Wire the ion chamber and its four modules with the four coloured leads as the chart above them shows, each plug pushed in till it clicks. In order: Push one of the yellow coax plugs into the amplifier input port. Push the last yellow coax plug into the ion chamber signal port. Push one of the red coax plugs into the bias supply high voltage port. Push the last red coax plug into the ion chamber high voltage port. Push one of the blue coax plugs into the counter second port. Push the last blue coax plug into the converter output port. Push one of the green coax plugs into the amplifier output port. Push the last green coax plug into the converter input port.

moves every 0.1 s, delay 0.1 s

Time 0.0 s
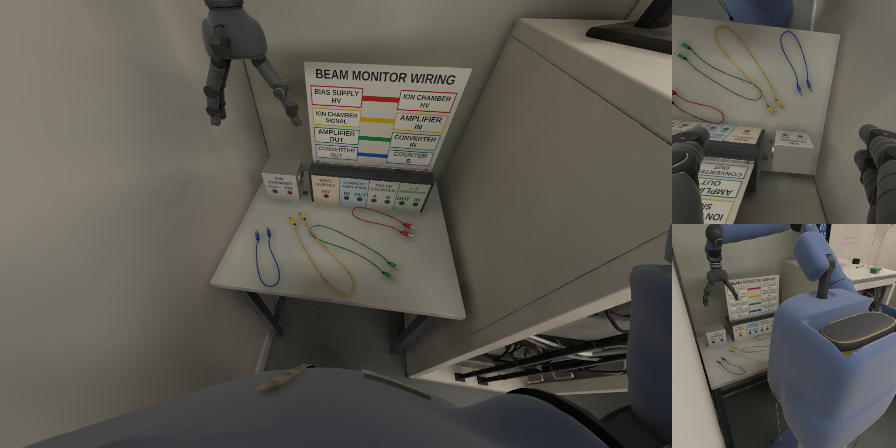C551 R453556379500600500400500510152t500408677i515590678m485590678e554453333 E505551

R499499499
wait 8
R500499498t500501500i500499500m500499500
R505496494500498500500t500509500i500491500m500491500
R512492488500495500500t500512500i500488500m500488500
R524486479500491500500t500511499i500489499m500489499
R534482471500487500500t500508499i500490499m500490499
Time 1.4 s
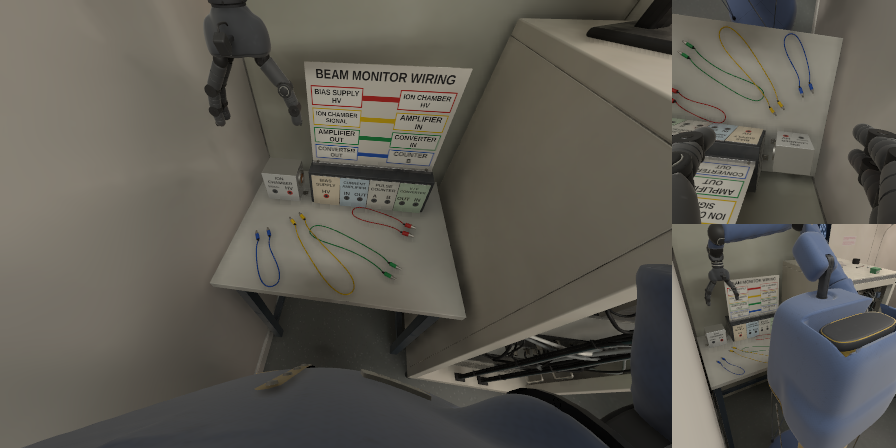C551 R456554377500600500400500506142t500417677i515581679m485581679e558451332 E505551

R540479467500485500500t500506500i500489500m500489500e541483478
R541478466500485499500t500506500i500488500m500488500e541482473
R541478466499485499500t500506500i500488500m500488500e542484473
R541479466499485499500t500507500i500488500m500488500e543487472
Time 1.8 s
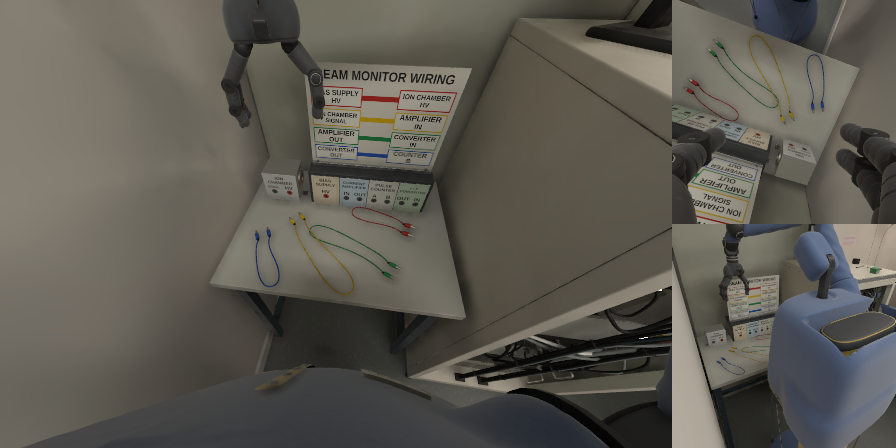C551 R475545362499600501402499481115t500428677i515565678m485565678e581442319 E505551

R541479467499484499500t500508500i500488500m500488500e542488470
R541478467499484499500t500509500i500488500m500488500e541489467
R541478466499485499500t500509500i500488496m500488496e541491466
R541478465499485499500t500509500i500488491m500488491e540493464
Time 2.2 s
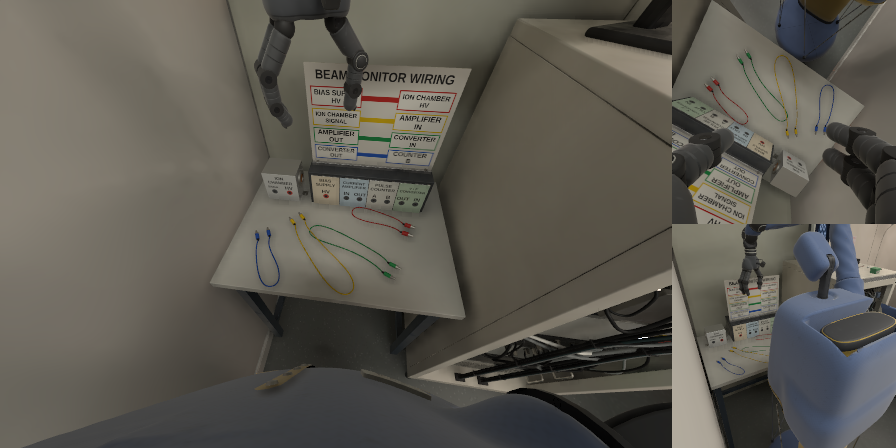C551 R494536347499600501409499458090t500438677i515550678m485550678e601437304 E505551

R539479467499485498500t500510500i500487484m500487484e537495464
R536481470499486498500t500510500i500488487m500488487e533497466
R526485477499490499500t500511494i500489492m500489492e525498473
R515490486499494499500t500512488i500490497m500490497
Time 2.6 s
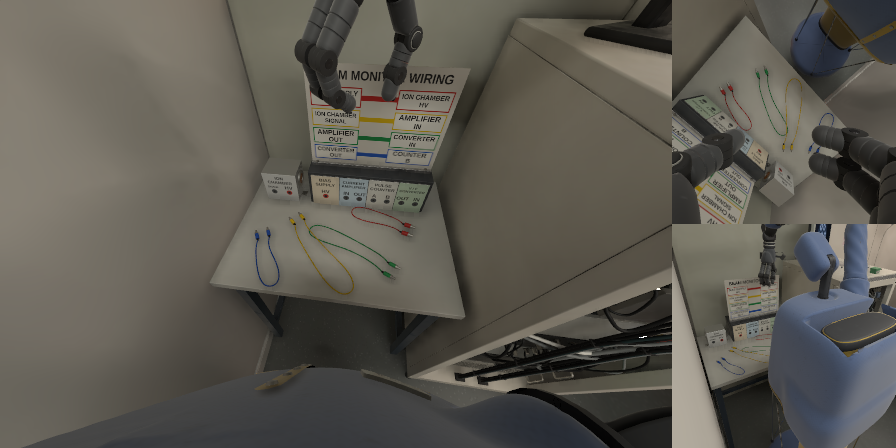C551 R510528335499600501419500441064t500448677i515535663m485535663e614436292 E505551

R506495493t500512484i500494499m500494499
Rt500512488i500495500m500495500
Rt500509494
Rt500507498
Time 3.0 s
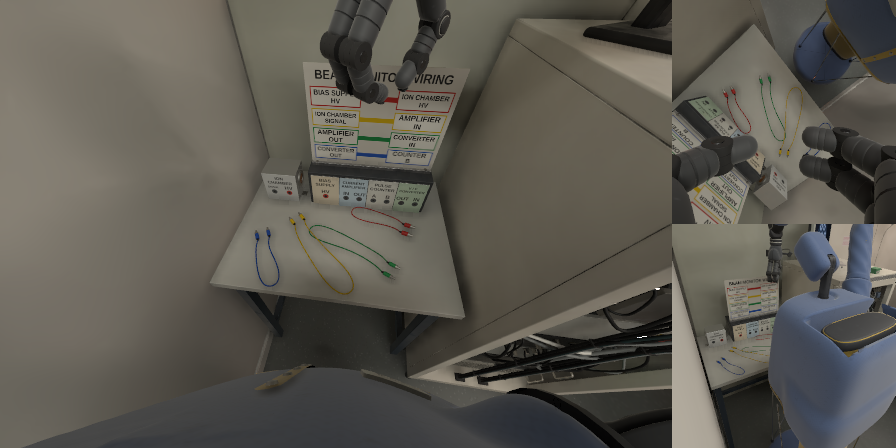C551 R514526332500600501423500437038t500465661i515526660m485526660e617435287 E505551

Rt500505500
Rt500505500
hold
R498498498
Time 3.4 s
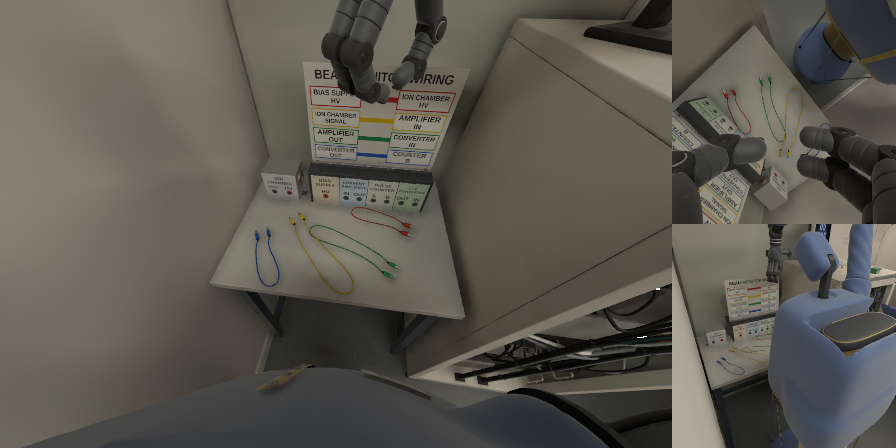C551 R514526331500600500423500437028t500473659i515524660m485524660e617435287 E505551

hold
R498498498
R498499498
hold
B499500501
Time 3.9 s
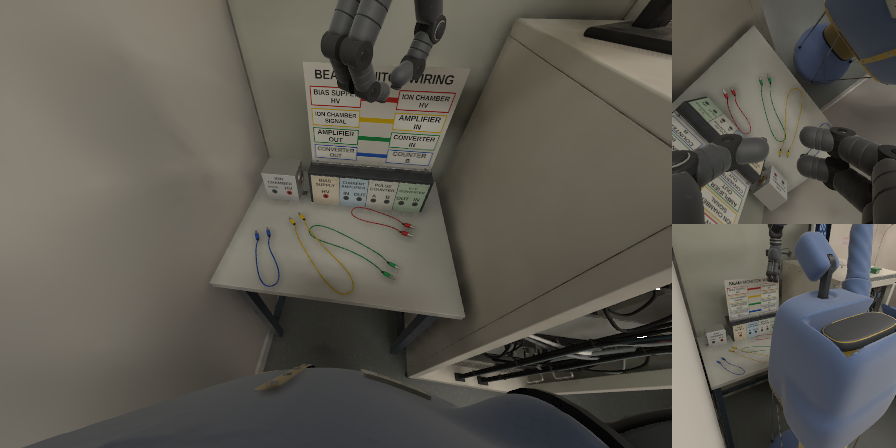C551 R514525331500600500423500437027t500474659i515524660m485524660e617435287 E505551

B495502504
B489506508
B482509512
B475511517
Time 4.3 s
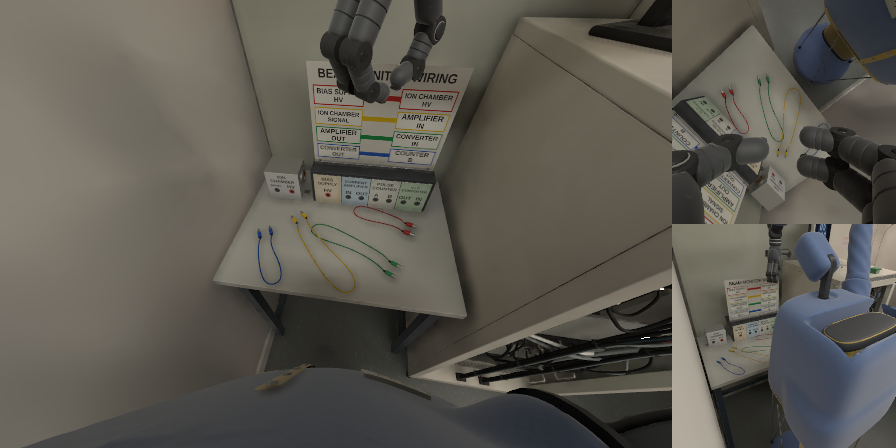C551 R514525331500600500423500437027t500474659i515524660m485524660e616435286 E505551

B469514522
B463517526
B458518530
B453520534
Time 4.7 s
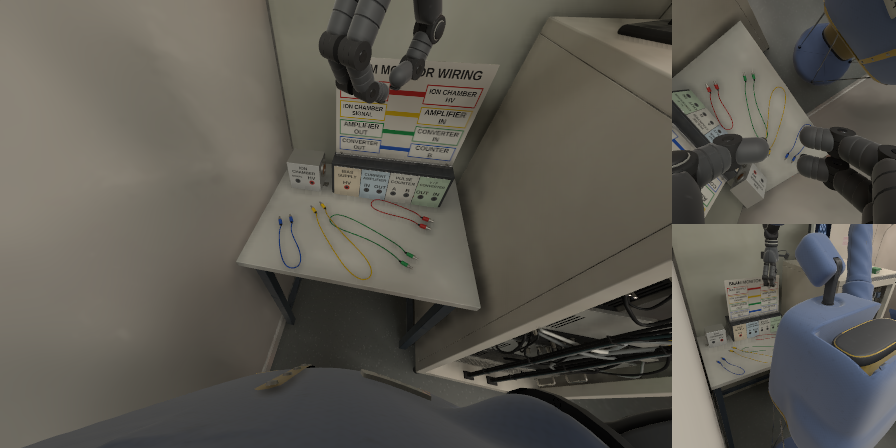C551 R514525330500600500423500437027t500474659i515524660m485524660e617435286 E505551

B449523536
B444525538
B441525541
B438526544
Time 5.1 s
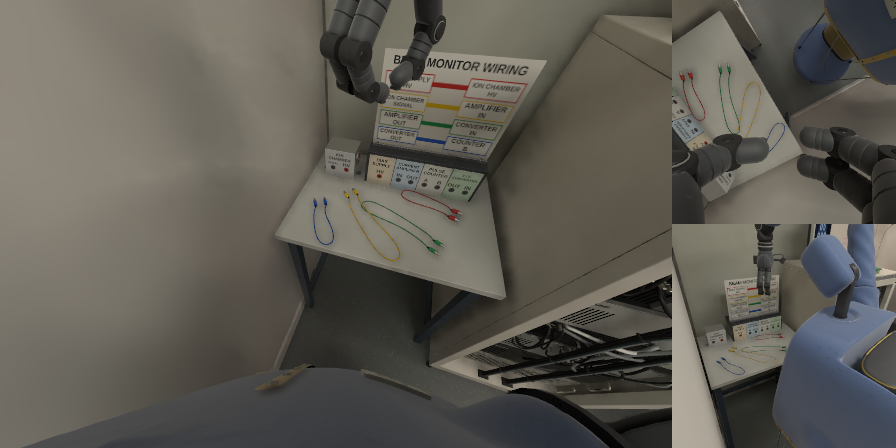C551 R514525331500600500423500437027t500474659i515524660m485524660e617435286 E505551

B437527544
B436528544
B436528545
B437527545
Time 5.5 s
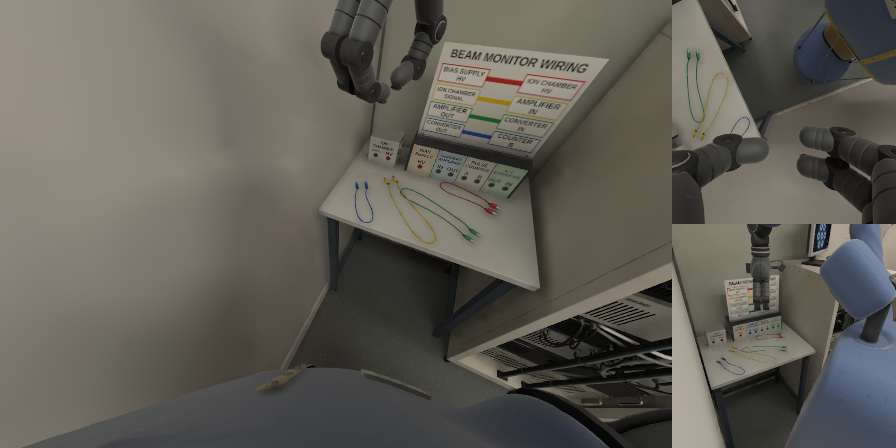C551 R514525331500600500423500437027t500474659i515524660m485524660e614435286 E505551

B437527544
B439526542
B442525540
B445524539
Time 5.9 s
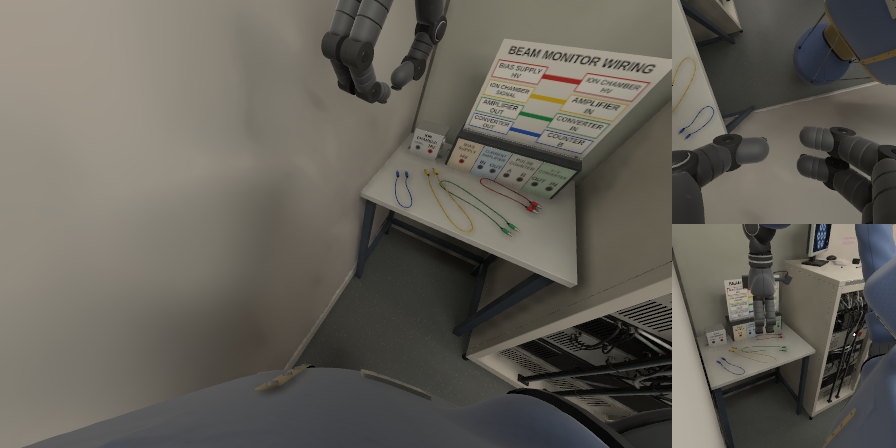C551 R514525331500600500423500437027t500474659i515524660m485524660e618435287 E505551

B449522536
B453520532
B458518529
B465516525
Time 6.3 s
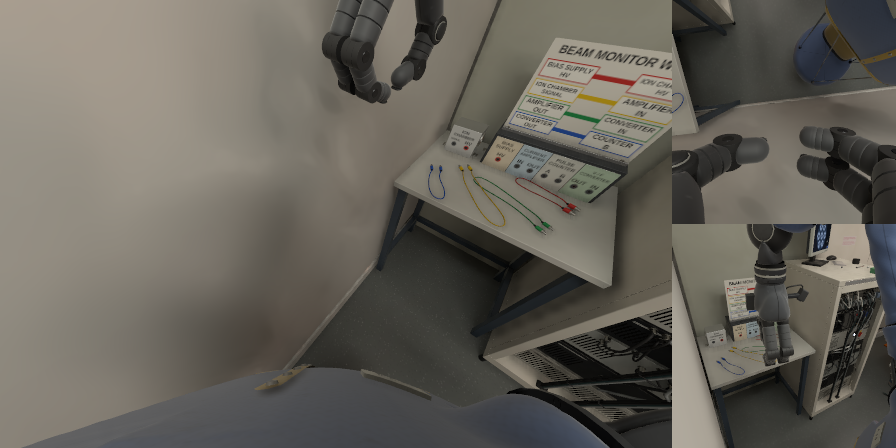C550 R514525331500600500423500437027t500474659i515524660m485524660e618435287 E505551

B471514521
B477511516
B483507512
B490504507
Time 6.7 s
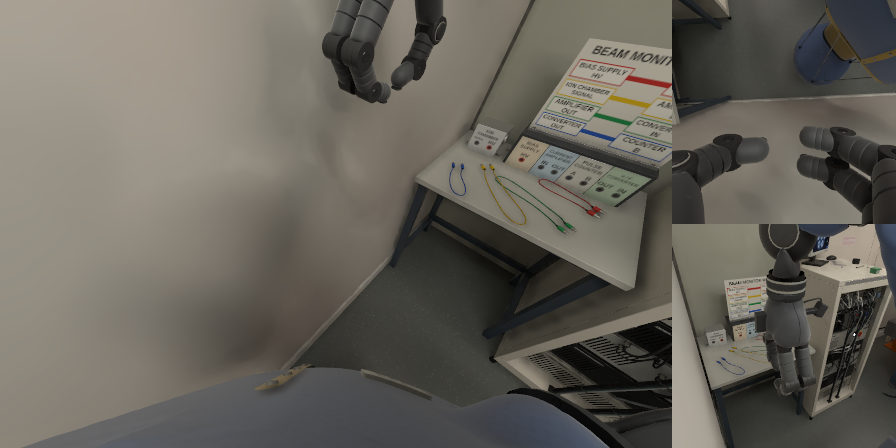C550 R514525332500600500423500437027t500474659i515524660m485524660e618435288 E505551

hold
hold
hold
hold
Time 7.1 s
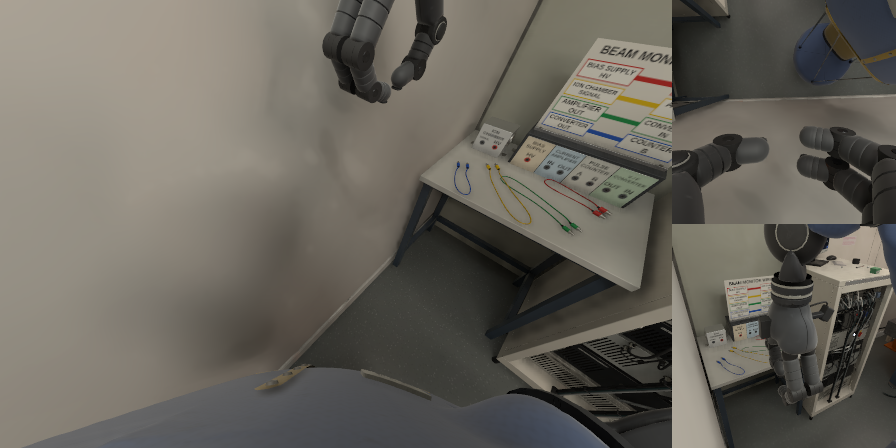C550 R514525332500600500423500437027t500474659i515524660m485524660e618435287 E505551

hold
hold
hold
hold
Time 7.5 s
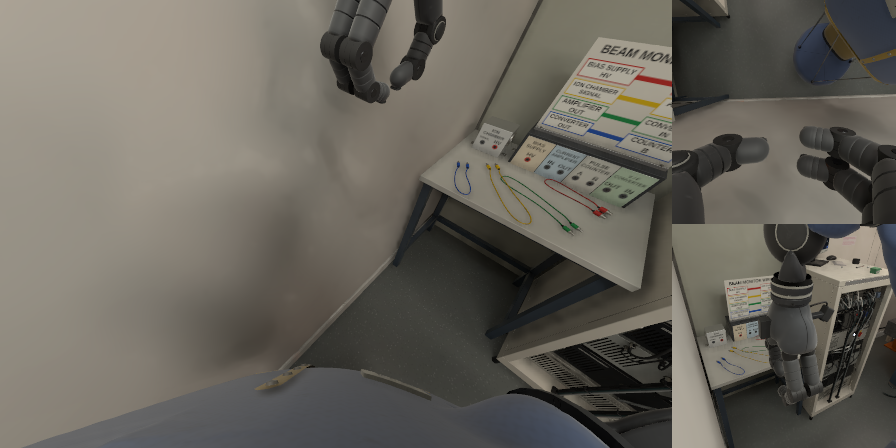C551 R514525331500600500423500437027t500474659i515524660m485524660e617435287 E505551

E497499
E480495
E450488
E416480
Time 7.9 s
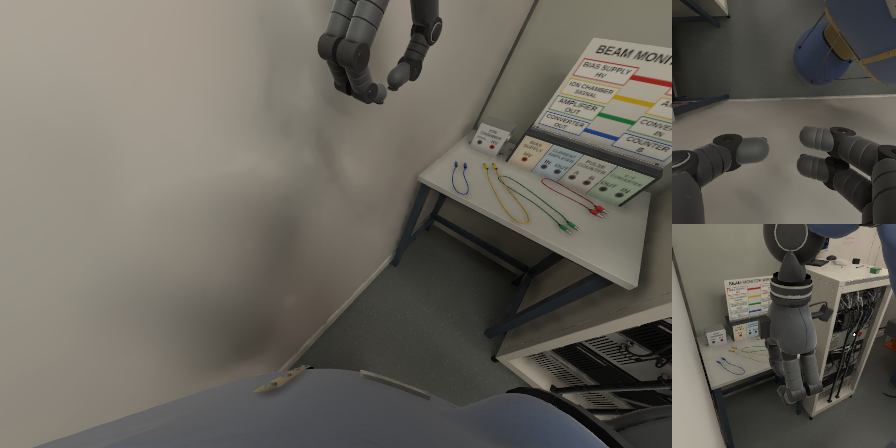C550 R512525331500600500424500435027t500474659i515524660m485524660e616435289 E504550

E390474
E379471
E386472
R499499498 E410478
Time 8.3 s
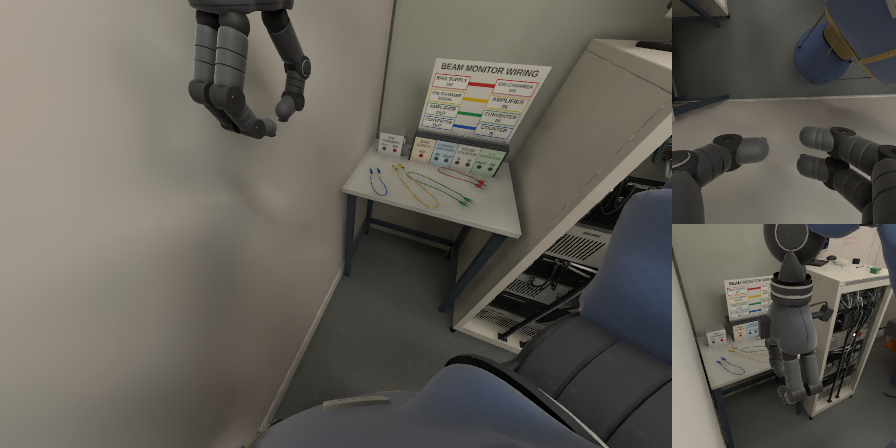C545 R470527327500600500457500410027t500474659i515524660m485524660e582437331 E480545

E445487
hold
hold
hold
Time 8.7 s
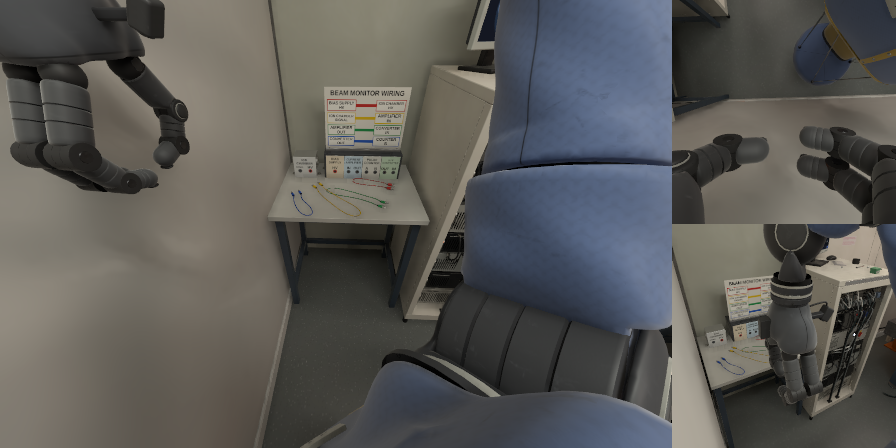C540 R442529312500600500487500401027t500474659i515524660m485524660e547439351 E462540

hold
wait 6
R499500498
R499500498499500500500
R499500498
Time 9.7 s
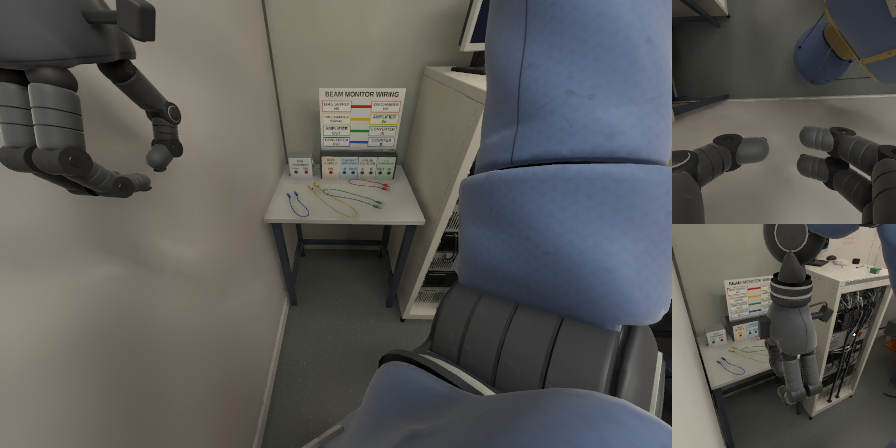C540 R441529312500600500488500401027t500474659i515524660m485524660e546439352 E461540

R499500499499500501500
R499500499499499501500e502508510
R499501499498499501500
hold
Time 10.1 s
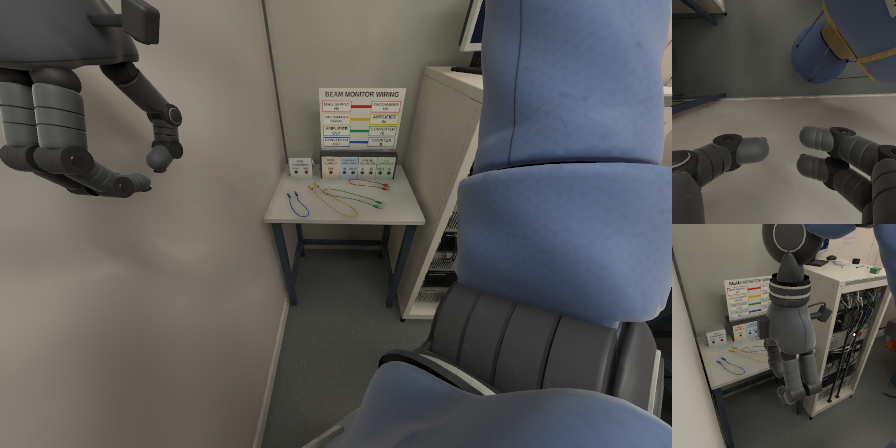C540 R441529312499600498489498401027t500474659i515524660m485524660e546440354 E461540

R499501499499500500500
R498501498498500501500e501509511
R498501499498500501500e501512515
R498502500498499501500
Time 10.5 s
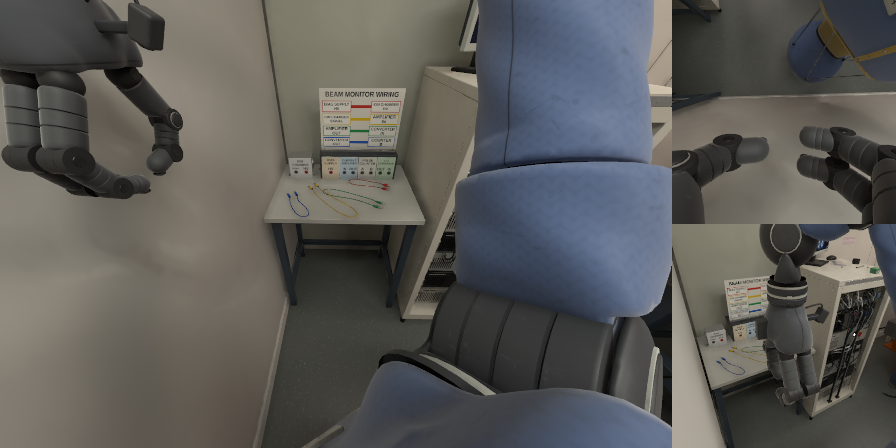C540 R440530312498600495489495401027t500474659i515524660m485524660e546443357 E461540

R498502499497499501500
R498502499497500501500e503512514
R498502500497500501500e502514515
R498502500497500501500e503514515
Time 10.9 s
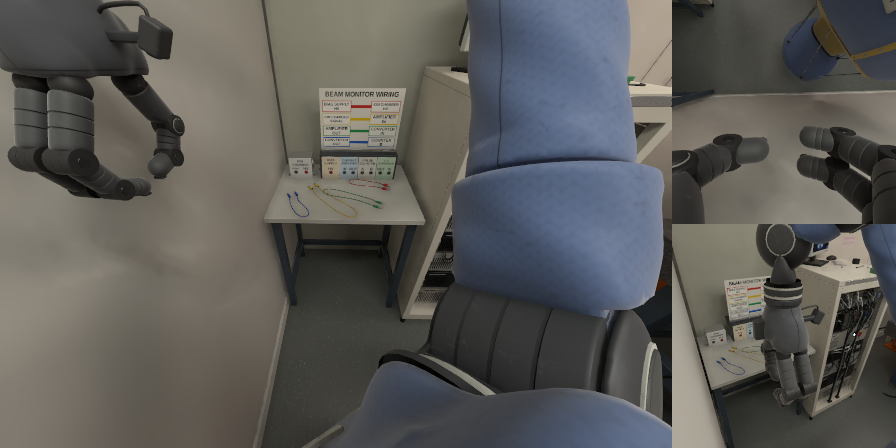C540 R439532313496599491490490401027t500474659i515524660m485524660e546447362 E461540

R498502500497500502500e503514515
R498502500497499502500e504515515
R498503500496499501500
R498503500496500501500e503517516
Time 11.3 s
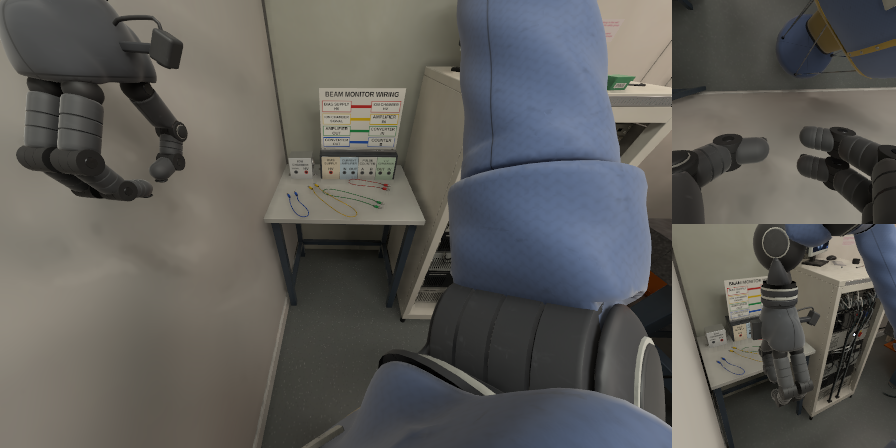C540 R438533313494599486491485402027t500474659i515524660m485524660e547453368 E461540

R498502501496500502500e504519517
R498503502496500502500
R498503502496501502500e505519516
R498503501496501502500e503521518
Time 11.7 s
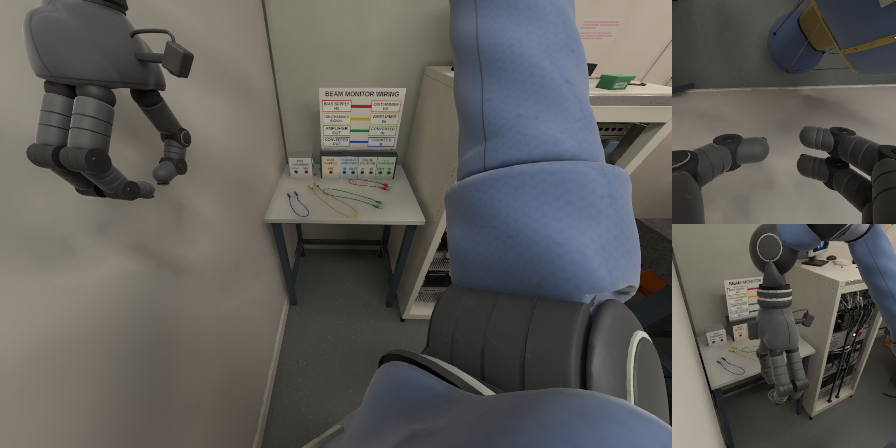C540 R437535315492598479491479403027t500474659i515524660m485524660e548459374 E461540

R498504502496500502500
R498503503496500502500e506522516
R498503503495501502500
R498504503495501502500e507525517
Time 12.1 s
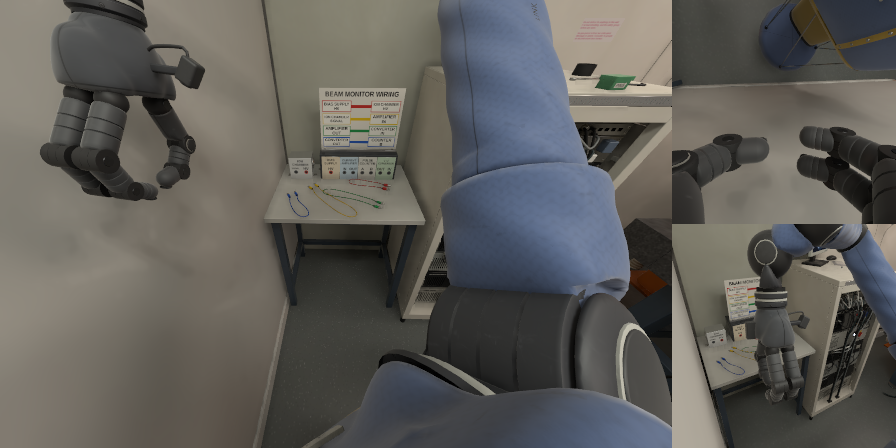C540 R436537317488595472491471405027t500474659i515524660m485524660e549470382 E461540

R499504503495501503500e508525516
R499504504495501503500e508526516
R499504505495501502500e508526516
R499505505495501502500e508526514
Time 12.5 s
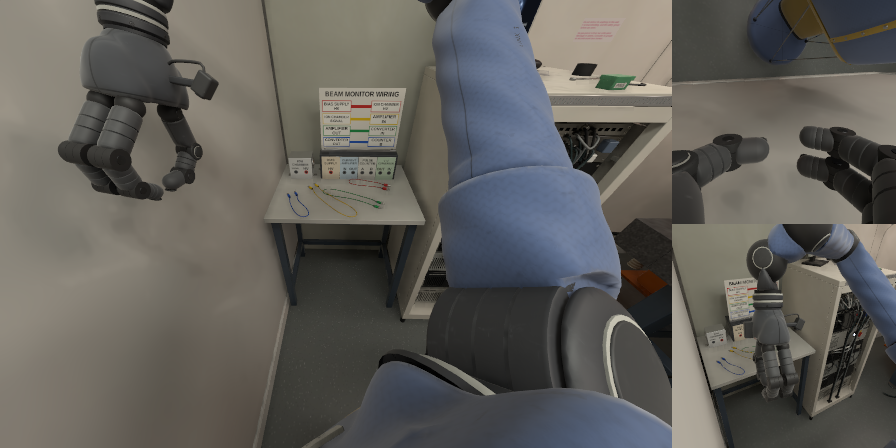C540 R436539319484593466491465407027t500474659i515524660m485524660e551478387 E461540

R499505506495502503500e510529514
R499505506495502503500e511528513
R500505507495502502500e511527512
R500505508495502502500e512528512
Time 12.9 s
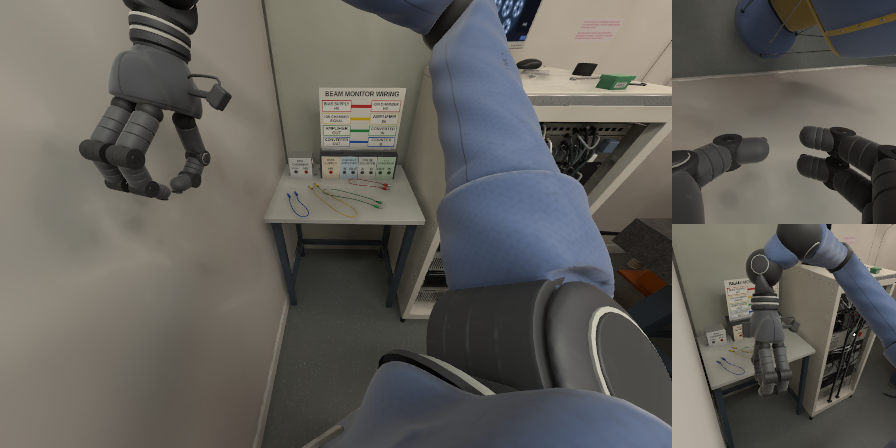C540 R435541322480589460490457410027t500474659i515524660m485524660e554489393 E461540

R500506508495502503500e513530512
R500506508495503503500e514531511
R501506509495503502500e513529509
R502507510495503502500e516529508
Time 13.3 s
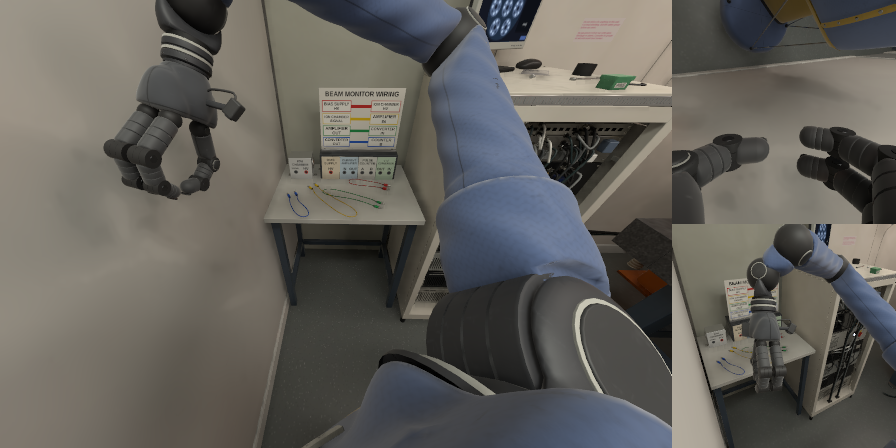C540 R436545327475584453488449415027t500474659i515524660m485524660e559504399 E461540

R502507510495504502500e517530508
R502508510495504502500e517531507
R502508511495504502500e517531506
R503509512495504502500e520531505
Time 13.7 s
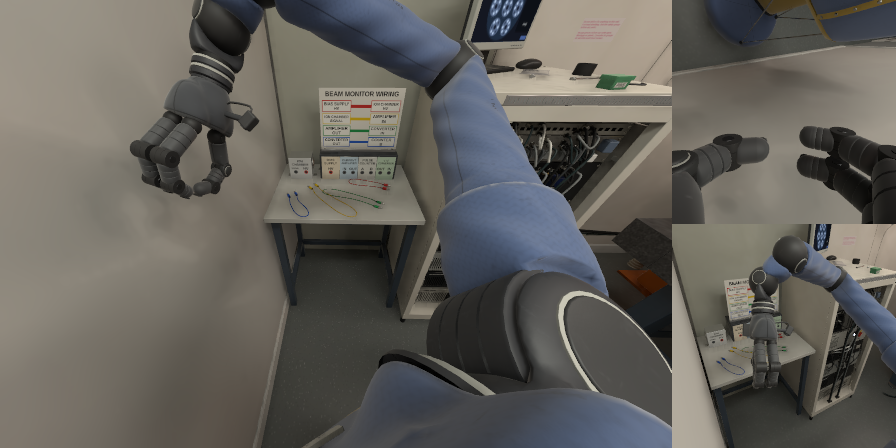C540 R436548332470580448485443419027t500474659i515524660m485524660e564513401 E461540

R504509512495504502500e520529503
R504509512495505502500e521530502
R505510513495505502500e521529500
R506510513496505502500e521528499
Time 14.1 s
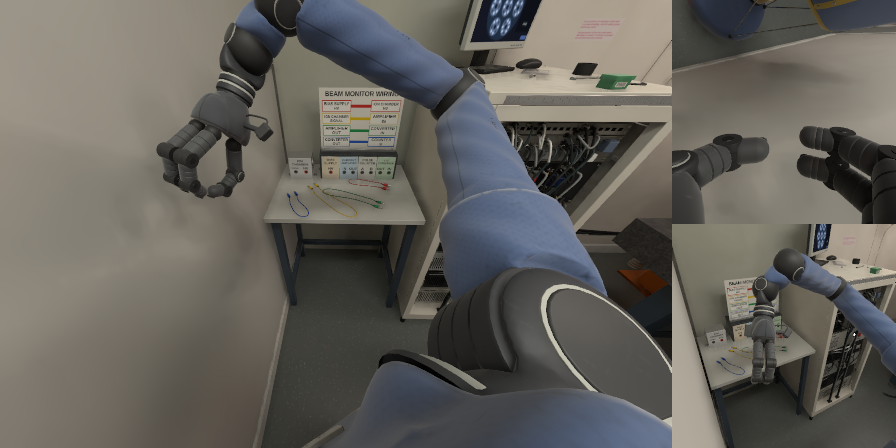C540 R438553338463575445481436426027t500474659i515524660m485524660e571526402 E461540

R506510514496505502500e522527498
R506511514496505501500e523526498
R507512515496506501500e522526496
R508513515496506501500e524525495
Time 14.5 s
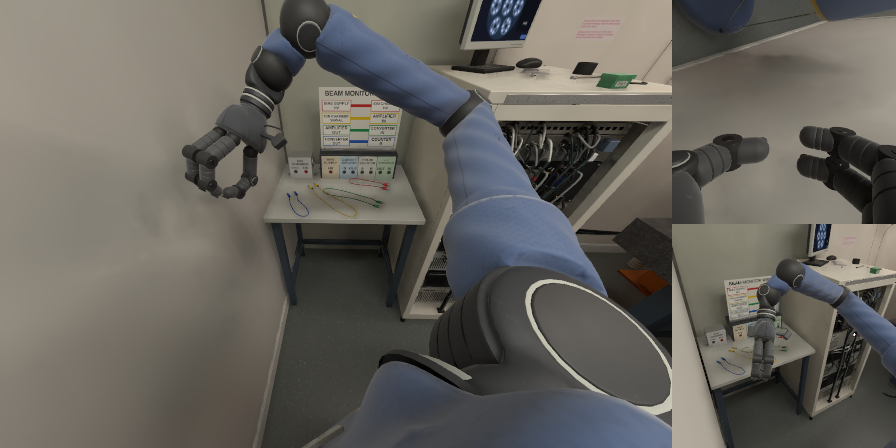C540 R441557345457570443477431432027t500474659i515524660m485524660e579536402 E461540

R510513515496506501500e527523493
R510513515496506501500e525524492
R510513515497507500500e524522493
R511514515497507500500e526519491
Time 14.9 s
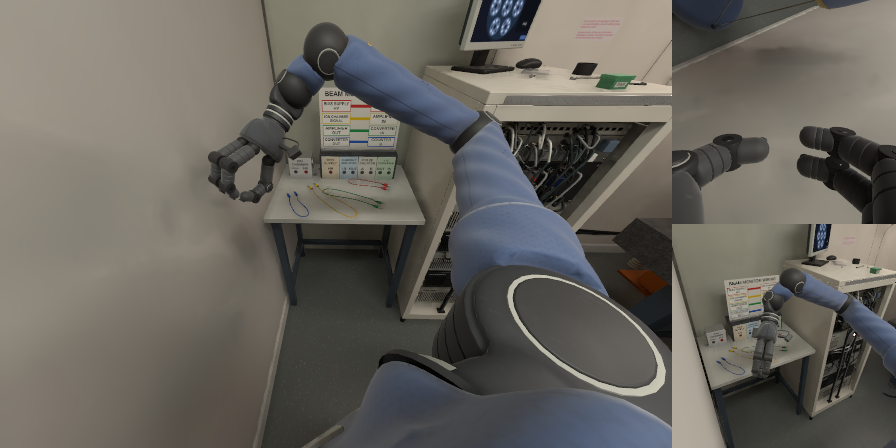C540 R445564353451566443472426439027t500474659i515524660m485524660e589548399 E461540

R512514515497506500500e525518488
R513514515497507500500e526518489
R513515515497507499500e525516487
R514514515498507499500e525512488
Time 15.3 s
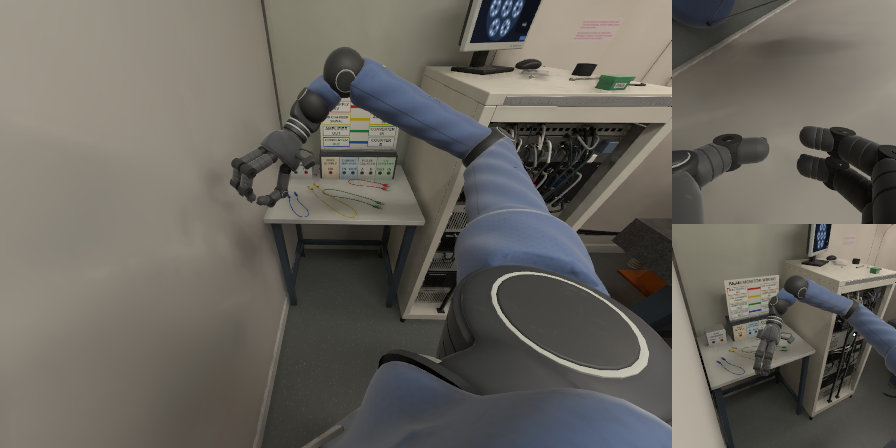C540 R451572361445563445466423446027t500474659i515524660m485524660e599556395 E461540

R515514515498507499500e526511486
R516515514498507499500e527509485
R517515514498507498500e525508485
R517515514499507498500e524507485
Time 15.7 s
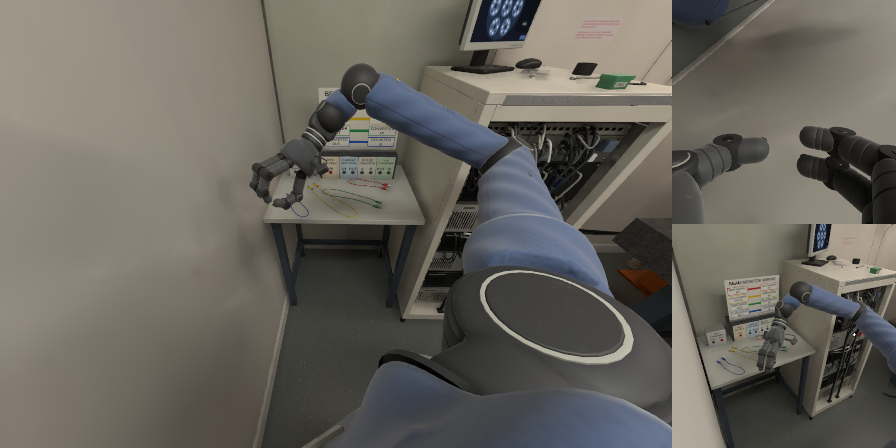C540 R458579369440562449458422454027t500474659i515524660m485524660e611561388 E461540

R518515514499507498500e525505484
R519515513499507498500e525503484
R519514513499507497500e523501484
R519514512499507497500e523500483
